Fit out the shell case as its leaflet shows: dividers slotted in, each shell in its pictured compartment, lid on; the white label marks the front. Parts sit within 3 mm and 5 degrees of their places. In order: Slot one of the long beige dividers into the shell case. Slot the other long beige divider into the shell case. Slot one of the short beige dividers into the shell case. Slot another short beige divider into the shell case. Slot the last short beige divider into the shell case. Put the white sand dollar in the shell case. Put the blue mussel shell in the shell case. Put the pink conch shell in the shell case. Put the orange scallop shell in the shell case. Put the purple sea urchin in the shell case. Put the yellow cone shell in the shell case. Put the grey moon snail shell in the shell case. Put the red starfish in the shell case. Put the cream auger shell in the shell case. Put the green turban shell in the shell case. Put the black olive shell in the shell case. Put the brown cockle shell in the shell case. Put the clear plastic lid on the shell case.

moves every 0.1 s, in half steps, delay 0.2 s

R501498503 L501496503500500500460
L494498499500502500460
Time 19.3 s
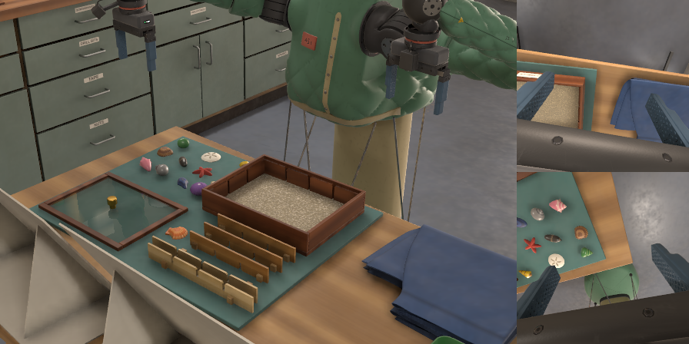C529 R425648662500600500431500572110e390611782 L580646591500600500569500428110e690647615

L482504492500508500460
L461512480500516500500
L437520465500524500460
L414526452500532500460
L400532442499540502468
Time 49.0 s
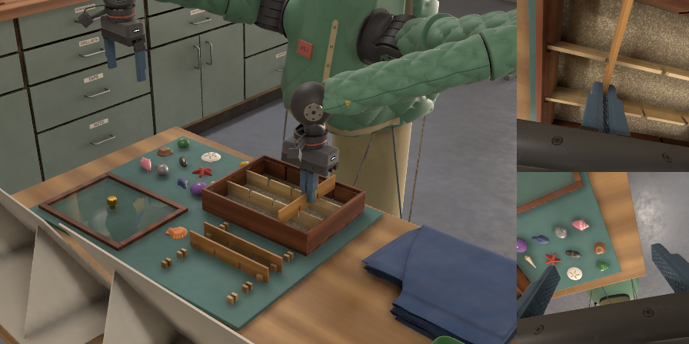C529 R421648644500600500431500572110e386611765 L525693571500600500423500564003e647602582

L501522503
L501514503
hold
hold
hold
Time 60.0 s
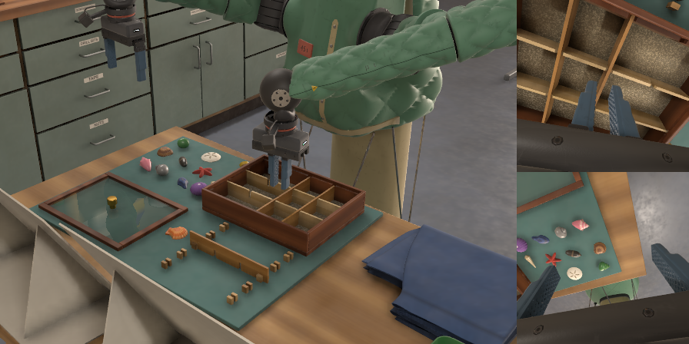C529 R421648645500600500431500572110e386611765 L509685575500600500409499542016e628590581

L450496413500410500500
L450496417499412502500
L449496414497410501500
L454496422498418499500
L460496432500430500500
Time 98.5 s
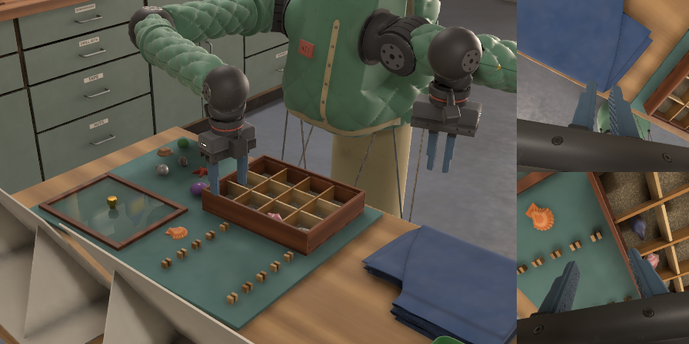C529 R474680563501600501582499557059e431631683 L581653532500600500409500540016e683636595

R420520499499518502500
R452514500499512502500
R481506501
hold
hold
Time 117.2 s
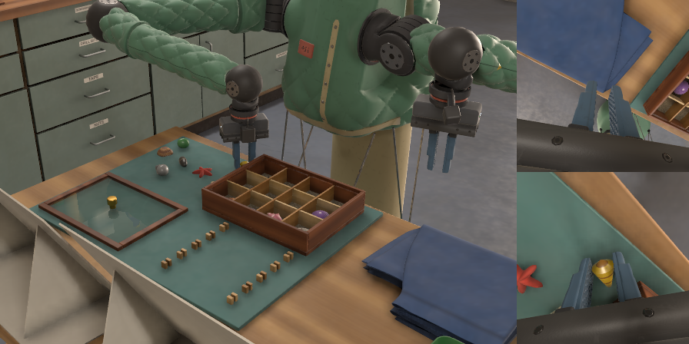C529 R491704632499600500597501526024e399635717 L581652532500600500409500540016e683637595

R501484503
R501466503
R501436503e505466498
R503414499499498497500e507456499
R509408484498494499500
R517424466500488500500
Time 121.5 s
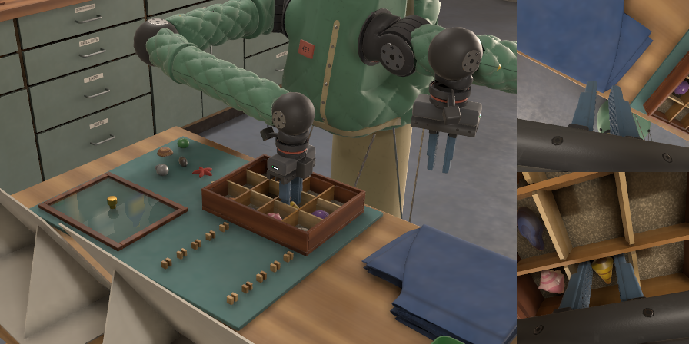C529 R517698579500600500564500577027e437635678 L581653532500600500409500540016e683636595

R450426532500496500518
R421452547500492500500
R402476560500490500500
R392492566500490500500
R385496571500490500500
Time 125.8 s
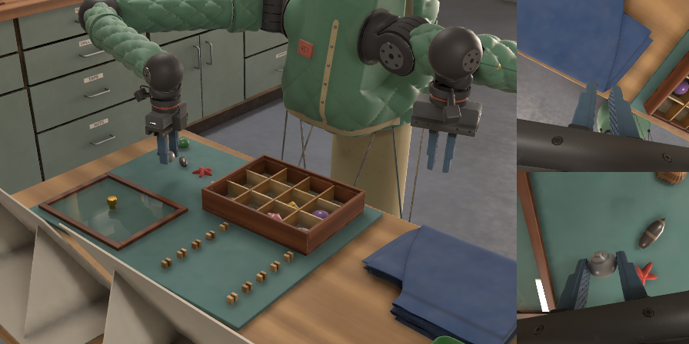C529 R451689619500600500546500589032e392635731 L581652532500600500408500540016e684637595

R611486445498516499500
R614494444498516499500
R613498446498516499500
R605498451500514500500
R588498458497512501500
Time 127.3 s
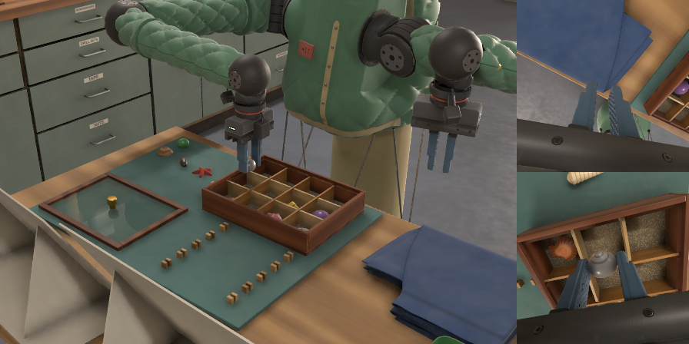C529 R494687597500600500564500577032e416631696 L581652532500600500409500540016e683637595

R498540503
R499542502
R499538502
R501530503
R500520504
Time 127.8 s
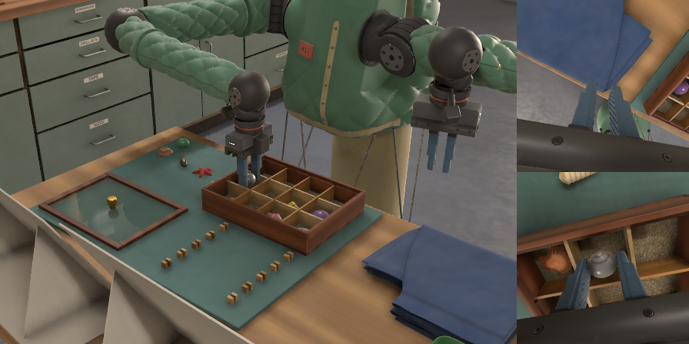C529 R494698597500600500564500577032e415637696 L581653532500600500409500540016e683637595

R501510503
R501504503500500500510
R501500503500500500504
hold
hold
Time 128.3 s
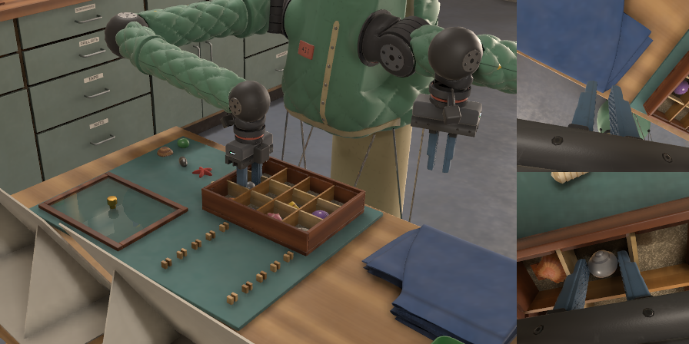C529 R494701597500600500564500577042e415639696 L581652532500600500409500540016e683637595

hold
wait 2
R501490503
R501484503
R499476502
R498470503
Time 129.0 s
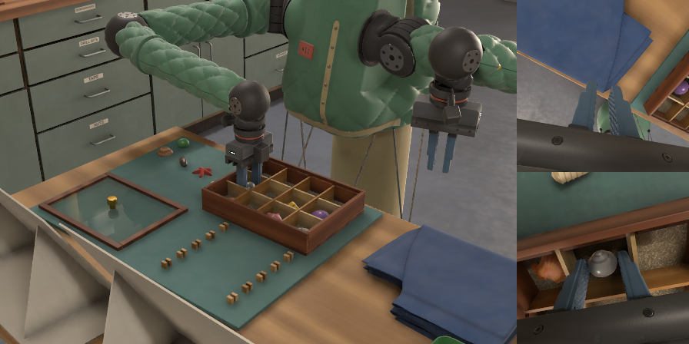C529 R494699597500600500564500577036e415638696 L581652532500600500409500540016e683637595

R496452507500502500500
R491438511500504500500
R479438525500512500500
R464454544500518500517
R443474565500526500500
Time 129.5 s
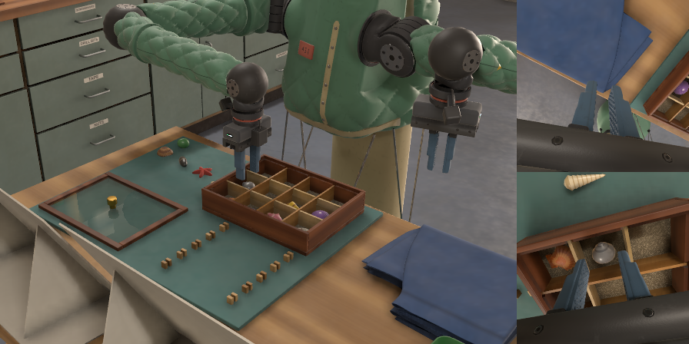C529 R491687600500600500569500573036e414632699 L581653532500600500409500540016e683637595

R429490577500532500500e448492569
R423496585500536500500
R423496585500536500500
R432498577500534500500
R443496565502528501500
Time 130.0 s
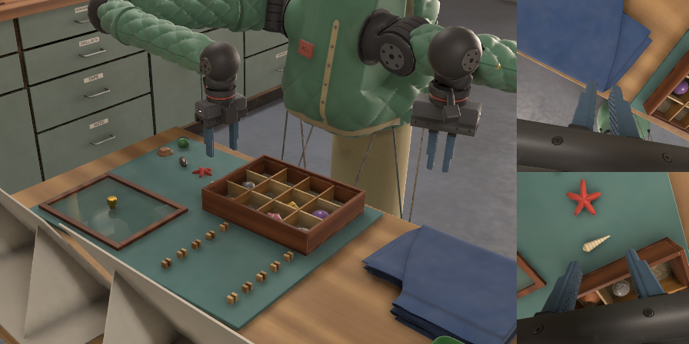C529 R474685619500600499585501552053e399629720 L581652532500600500409500540016e683637595

R460498547503520499500
R477498528501512498500
R489498515
hold
hold
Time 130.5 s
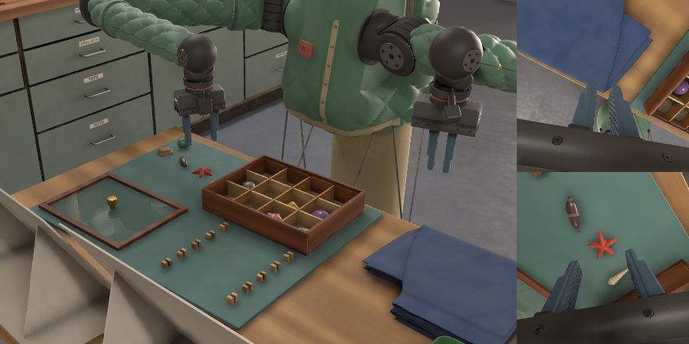C529 R465685629500600500593500537053e392630733 L581653532500600500409500540016e683637595

hold
R501510498
R502526492
R506546485
R509556480
R510558478499500502500
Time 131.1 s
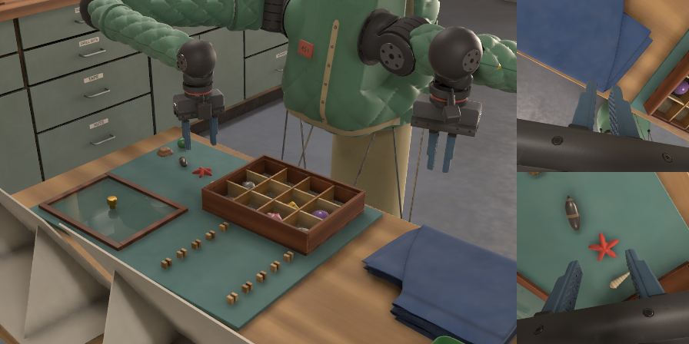C529 R465690627500600500593500538053e393633731 L581652532500600500409500540016e683637595

R509552480e513526468
R507542488
R504530493
R501518498
hold
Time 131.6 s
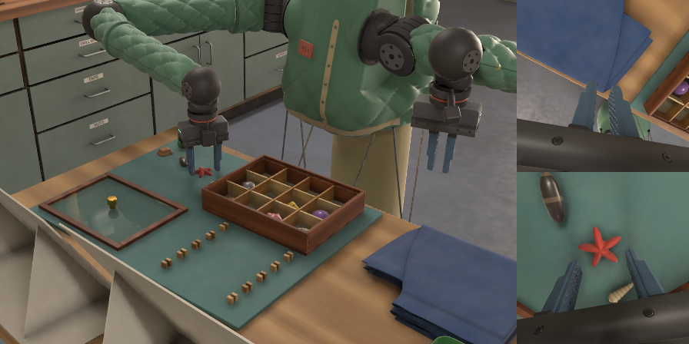C529 R467704622499600500593500538053e395639725 L581653532500600500409500540016e683637595

R501500503
R501498503500500500484
hold
hold
hold
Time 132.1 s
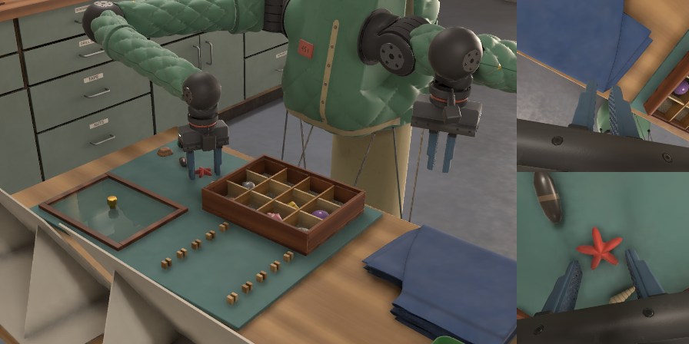C529 R467705622499600500593500538040e395639725 L581652532500600500409500540016e683637595

hold
R501498503500500500496
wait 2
R501488503
R504472500500502500500
R514448487498512499500
R527430472497524498500
R548428451497538496500
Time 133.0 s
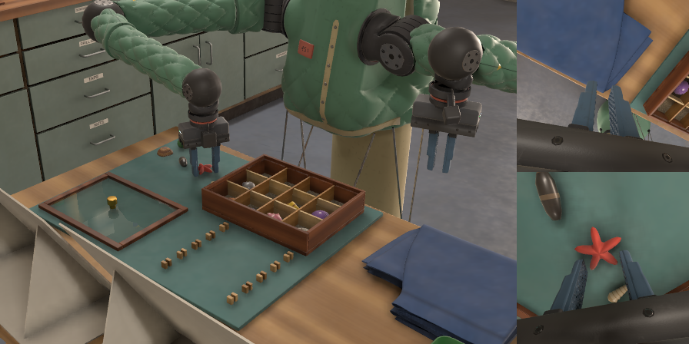C529 R469698620500600500595500532040e395637724 L581652532500600500409500540016e683637595

R564438435497552494500
R575458423495564493500
R580476414496570491500e562492413
R582492415497570489500
R581496417497568489500
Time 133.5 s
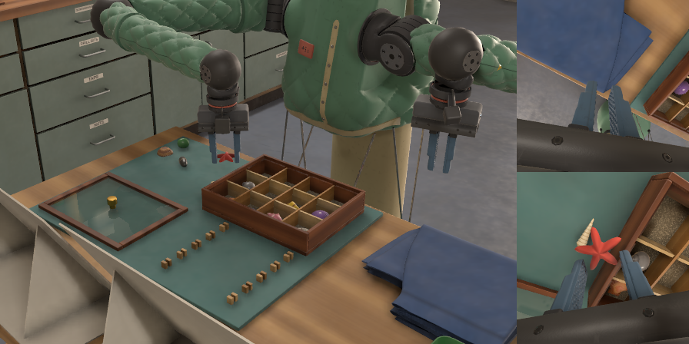C529 R487687600506600496598494479040e407630707 L581652532500600500409500540016e683637595

R571498427498560492500
R559498439498550492500
R542498457498536495500
R525498475497522496500
R512496491499510497500
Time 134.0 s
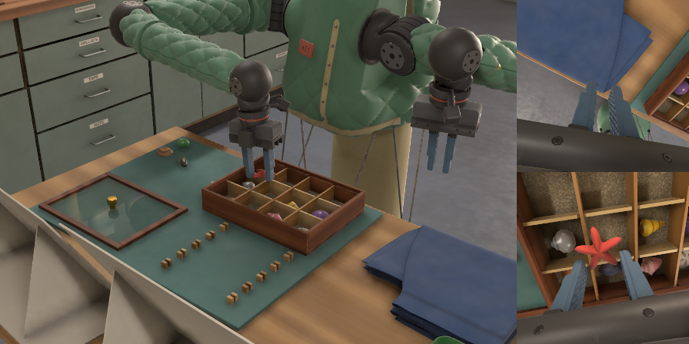C529 R503687584510599492578488439040e421631691 L581653532500600500409500540016e683636595

hold
R499498502
hold
hold
hold
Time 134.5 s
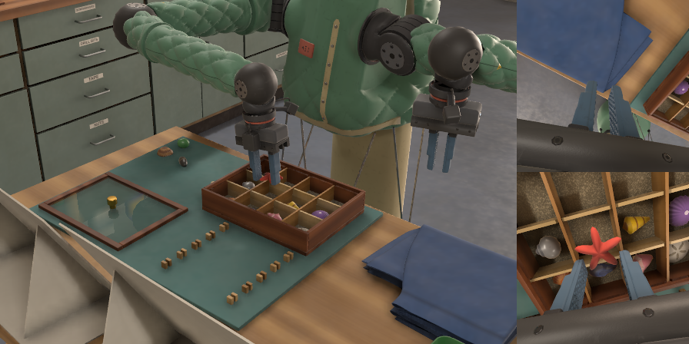C529 R504687583510599492576487437040e423631689 L581653532500600500409500540016e683636595

R500508504497502501500
R500522504
R500526504500502500500
R499520502
R501514503
R500510504
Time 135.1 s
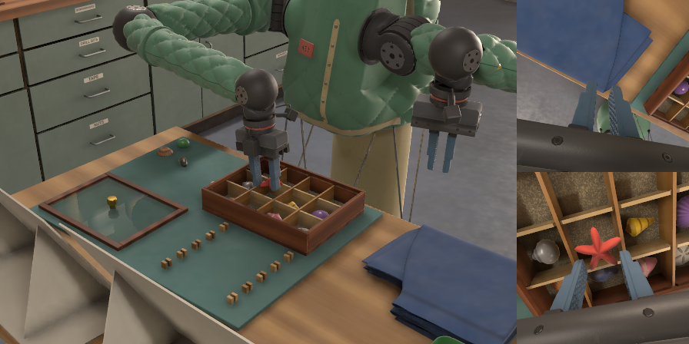C529 R504692583510599491576487436040e422633689 L581652532500600500409500540016e683636595

R496504507
R493500508
R494500506505500507500
R498502503511500513500
R499504502513500514500
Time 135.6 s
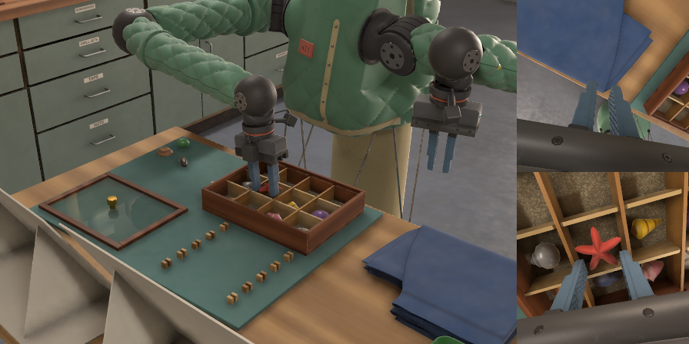C529 R503694584510599491576487436040e422634689 L581652532500600500409500540016e684636595

R501506503509500512500
R501508503505500507500
R501510503503500504500
R501516503
R501520503
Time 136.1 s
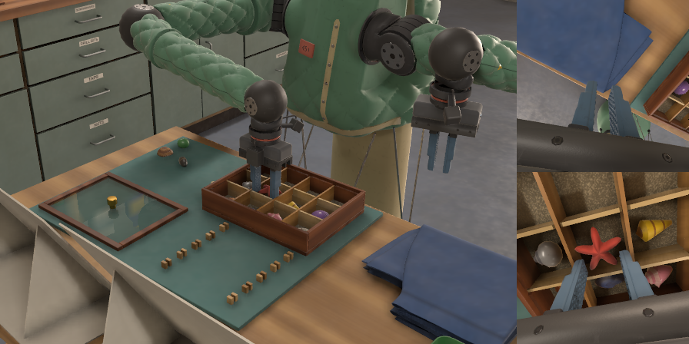C529 R503696583500600500576500435040e427631685 L581653532500600500409500540016e683636595

R501520503
R501514503
R501506503
R501500503500500500510
R501498503500500500505
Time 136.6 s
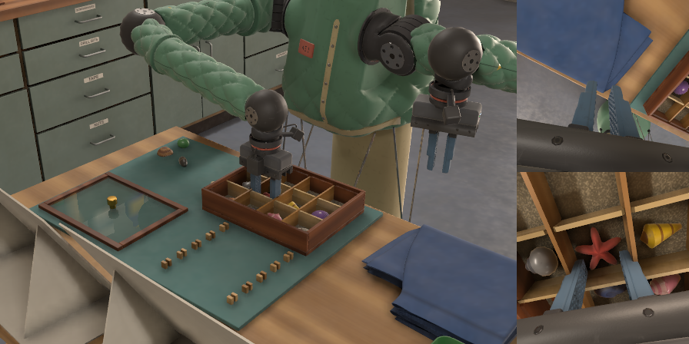C529 R503701583500600500576500435040e427633685 L581653532500600500409500540016e683636595

hold
hold
hold
hold
R501496503500500500492
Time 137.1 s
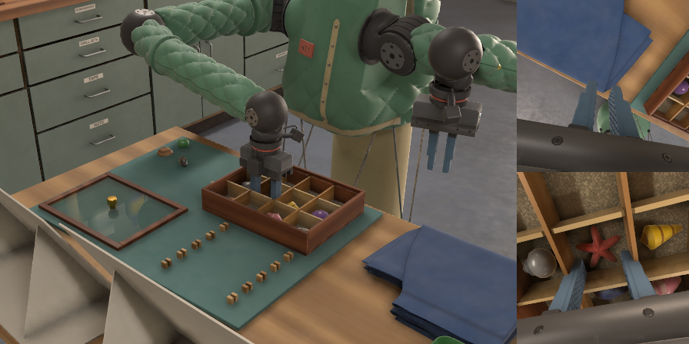C529 R503701583500600500576500435042e428634685 L581653532500600500409500540016e683636595

hold
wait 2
R499494502
R499484502
R501462503
R501440503
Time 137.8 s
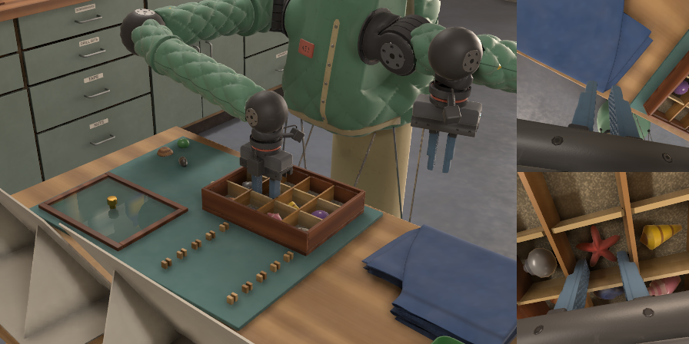C529 R503700583500600500576500435034e428633685 L581653532500600500409500540016e683636595

R501418503
R500402504
R501390503
R501388503
R500400504500500500494
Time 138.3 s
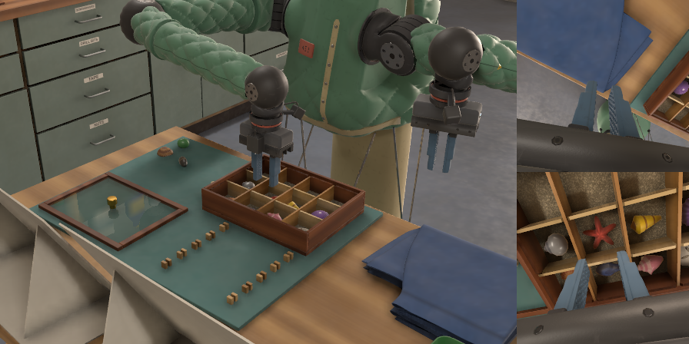C529 R503682583500600500576500435034e428622686 L581652532500600500409500540016e683636595

R498418508
R490442517
R476468530500502500500
R459494548
R444518567500502500500
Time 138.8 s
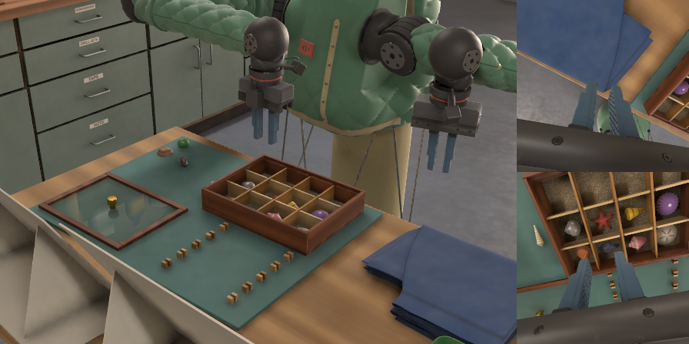C529 R502661586500600500576500435028e427613690 L581653532500600500409500540016e683636595

R434544582
R433568584500502500500
R435582583
R445580570500502500500
R459562553
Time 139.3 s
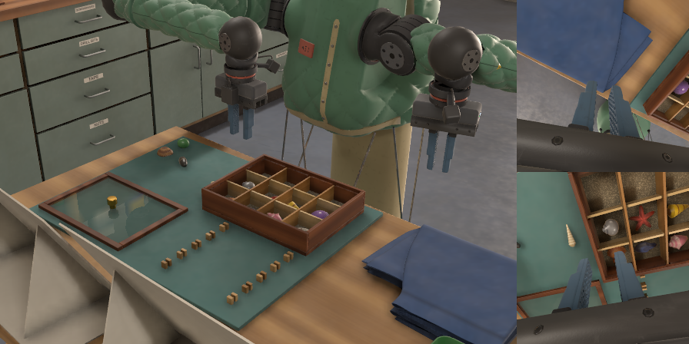C529 R486672604499600500575500434028e409620708 L581652532500600500409500540016e683636595

R473542535
R486522522
hold
hold
R499498502
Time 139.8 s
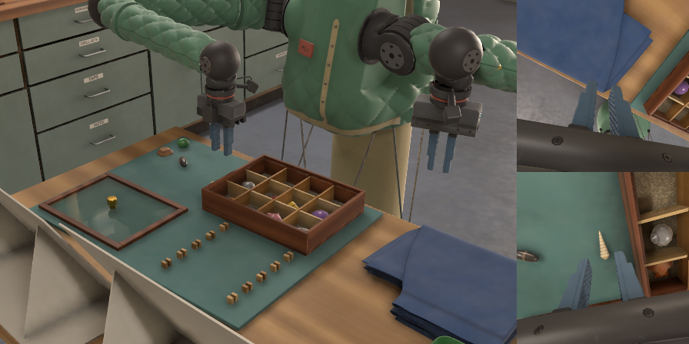C529 R478685614499600499575500433028e402625715 L581653532500600500409500540016e684637595

hold
hold
R497510501
R497526498
R491544492
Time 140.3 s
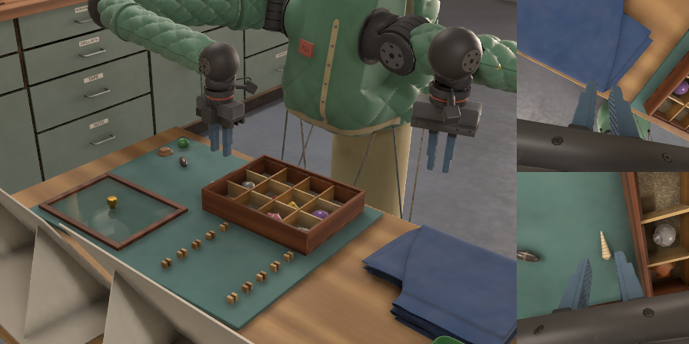C529 R477687614499600500575500433028e402626715 L581652532500600500409500540016e683637595

R486552488e507530483
R486554488
R488552489500500500500
R492538493
R495530497
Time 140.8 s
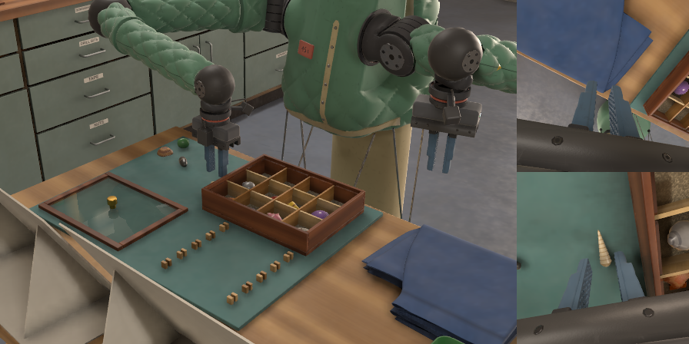C529 R474699610499600500575500433028e402633714 L581652532500600500409500540016e683637595

R497516501
R499508502
hold
hold
R501496503500502500484
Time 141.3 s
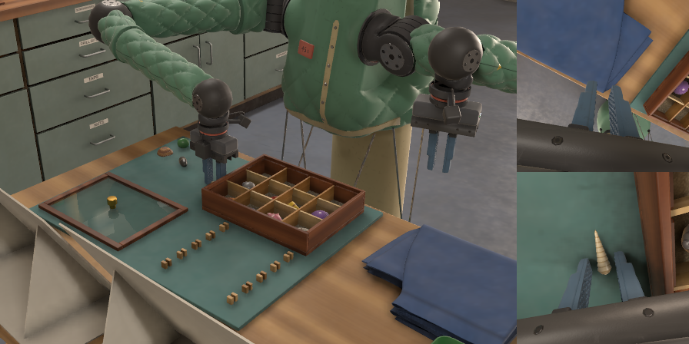C529 R474705610500600500575500433028e402636713 L581652532500600500409500540016e683637595

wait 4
R501496503500500500496
hold
hold
R499498502
hold
hold
R501484503
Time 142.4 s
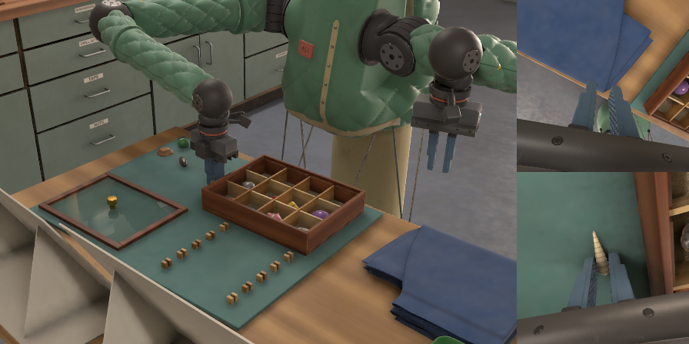C529 R474704610500600500574501433015e402636713 L581652532500600500409500540016e683637595

R501468503500498500500
R506444501500494500500
R512428500500488500500
R531426494500470500500
R547442490500452500500
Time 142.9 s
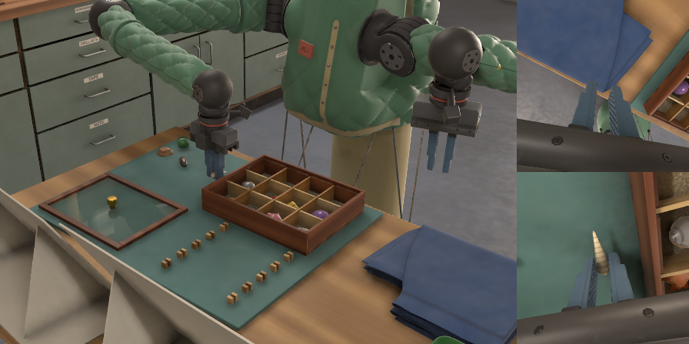C529 R475695609500600500577501436015e403631713 L581652532500600500409500540016e683637595

R569466483500432500500
R582486480501416498500
R591496477501408498500
R591496477498408499500
R592496478498406499500
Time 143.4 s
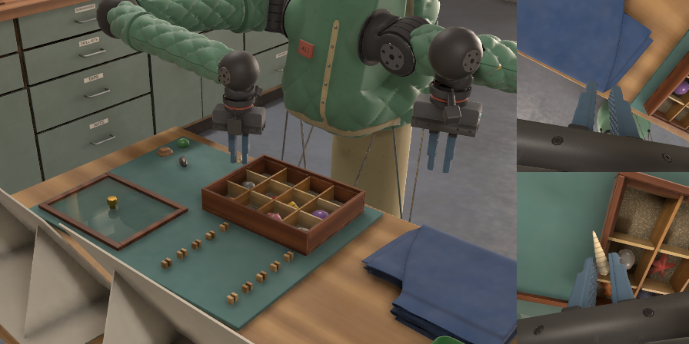C529 R495687604500600501600500503015e412629701 L581653532500600500409500540016e683637595

R591498480498406499500
R581498481500416500500
R568498485500430500500
R550496489498450499500
R531496494498470499500
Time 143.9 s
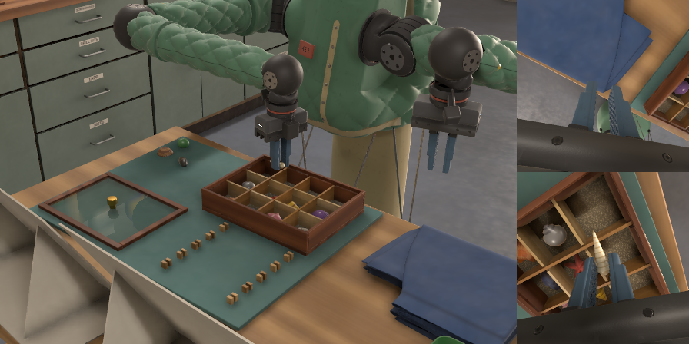C529 R517687598499600500571500570015e425632687 L581653532500600500409500540016e683637595

R512496500500486500500
hold
hold
R501498503
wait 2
R501506503
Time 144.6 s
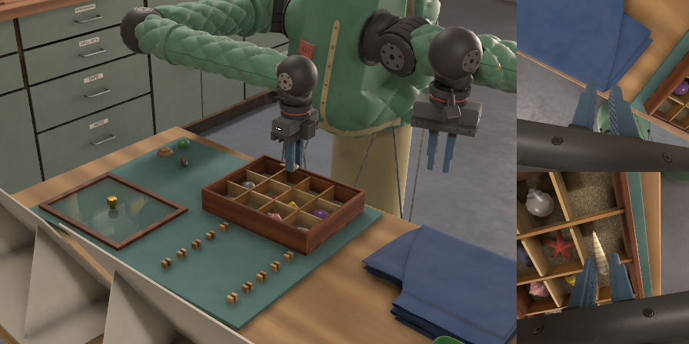C529 R519687598499600500565500576015e428632685 L581653532500600500409500540016e683637595

R501518503
R501532503
R503540504
R502542505498502499500
R500540504
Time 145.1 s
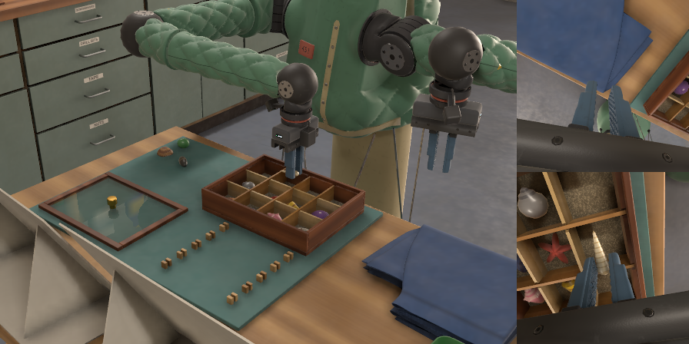C529 R519695598500600500565500576015e428636684 L581653532500600500409500540016e683636595

R501532503
R501520503e510516490
R501510503e509506491
R501504503500500500510
R501500503500500500506
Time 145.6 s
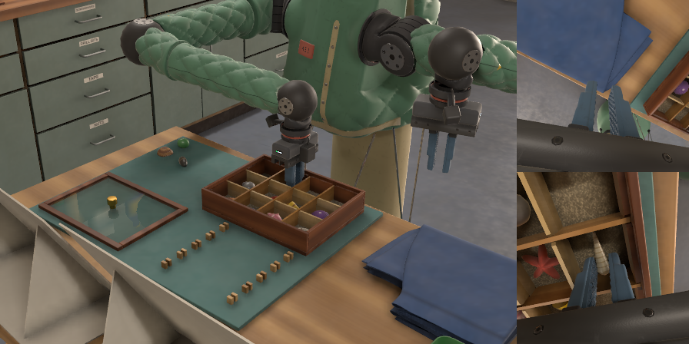C529 R519701598500600500565500576015e427639684 L581652532500600500409500540016e683637595

hold
hold
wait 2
R498484503
R494468506500502500500
R482444520500504500500
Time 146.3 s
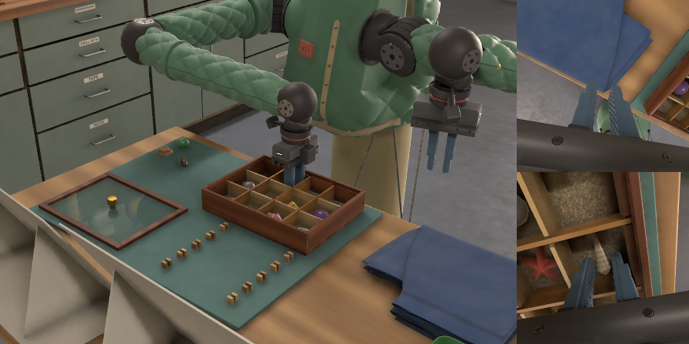C529 R520702598500600500565500576021e427639684 L581653532500600500409500540016e683636595

R469428535500508500500
R445428557500514500500
R428446572500518500500
R415470583500520500500
R409486589501520498521
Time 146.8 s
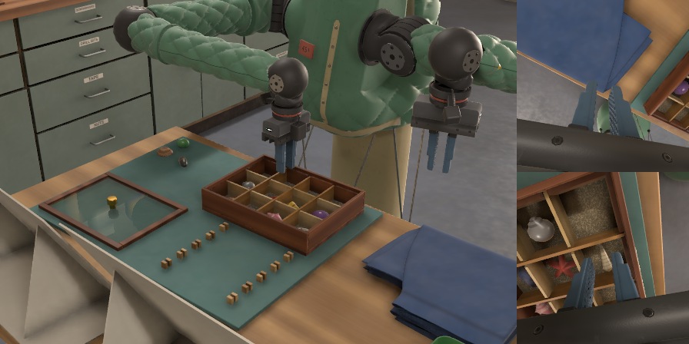C529 R511687606500600500571500570021e417631696 L581652532500600500409500540016e683636595

R408496591501522498500
R409498589502522501500
R408500591502522501500
R410500592502522501500
R410498592502522501500e446504609
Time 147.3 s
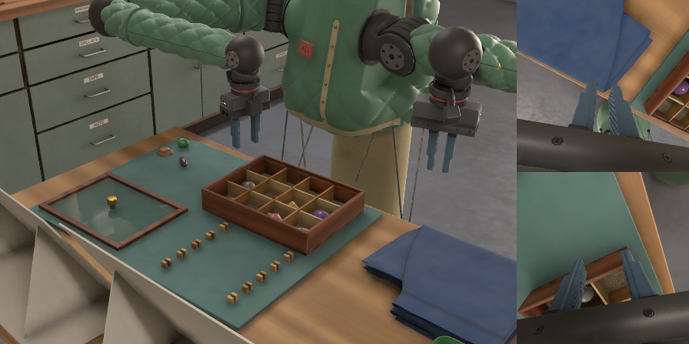C529 R485685631500600499584500554042e397631723 L581652532500600500409500540016e683637595

R408498591501522498500e452502615
R408498591501522498500
R411498590502520501500
R421498580502518501500
R432498568500516500500
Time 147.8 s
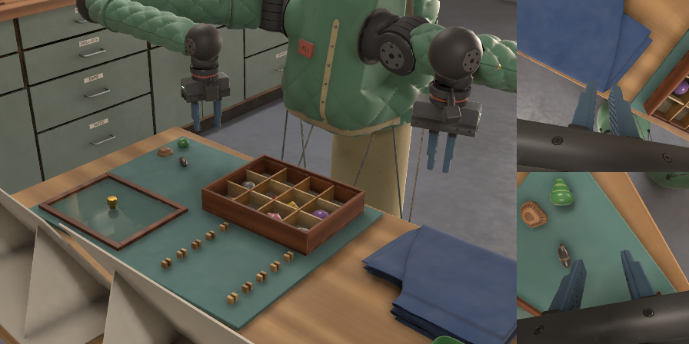C529 R463685652501600499593500538042e384632755 L581652532500600500409500540016e683637595

R453498547500512500500
R471498527502508501500
R488498514
hold
hold
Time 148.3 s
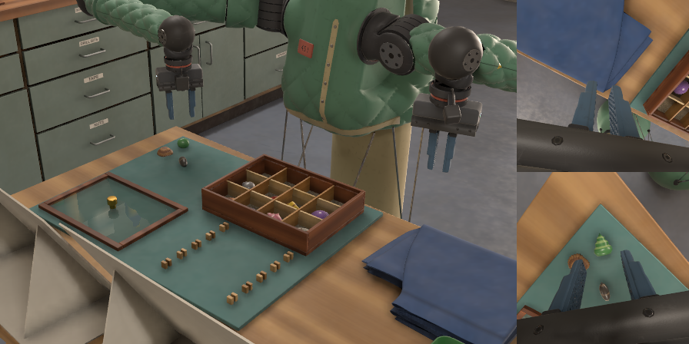C529 R449685665500600500596500527042e381633771 L581652532500600500409500540016e683637595

hold
R500510500
R501526498e501514487
R502542492e500516484
R505550487e500528475
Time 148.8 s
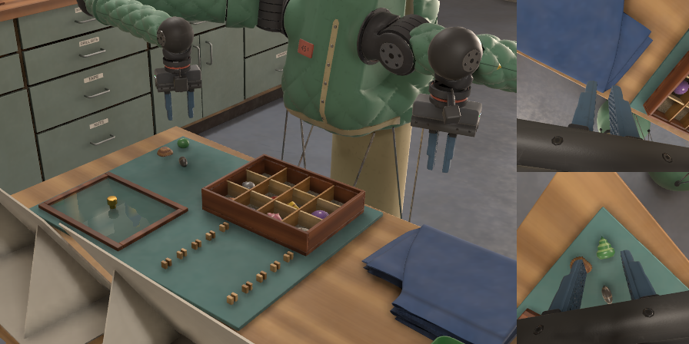C529 R449688665500600500596500527042e381634771 L581652532500600500409500540016e683637595

R506552485e500530475
R505550487
R502540492
R502526497
R500514500
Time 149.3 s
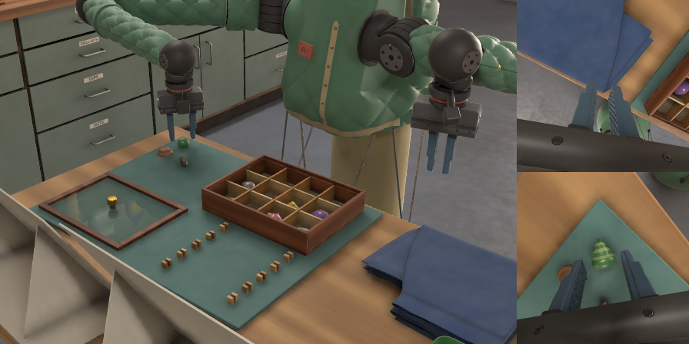C529 R450701661500600501596500527042e381640766 L581653532500600500409500540016e683637595

R501506503
R501500503
R501500503500500500485
hold
hold
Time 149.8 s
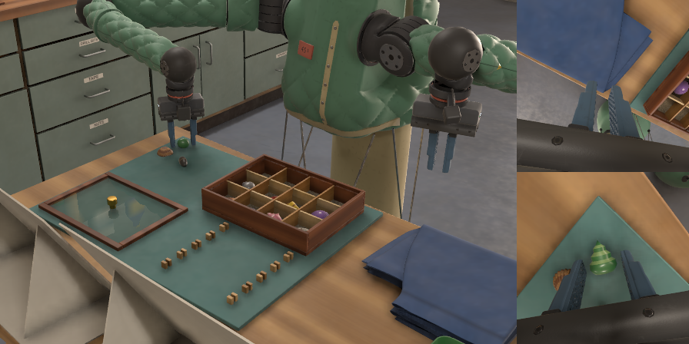C529 R451703661500600500596500527042e381642766 L581652532500600500409500540016e683637595

hold
hold
R499496502498500499496
hold
hold
R501498503
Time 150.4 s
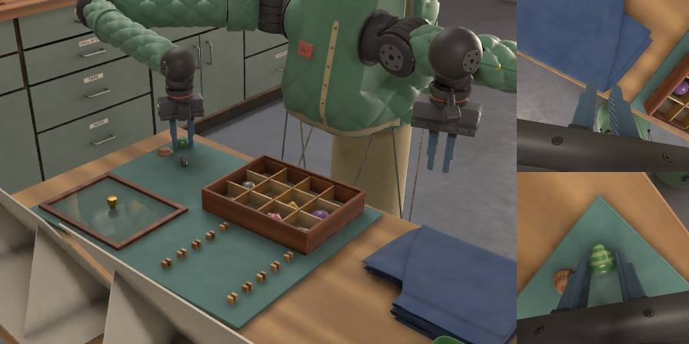C529 R450703661500600500596500527030e381642766 L581652532500600500409500540016e683637595

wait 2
R502484501
R505468498499498502500
R519444486499496502500
R535428469500494500500
R558426450500490500500
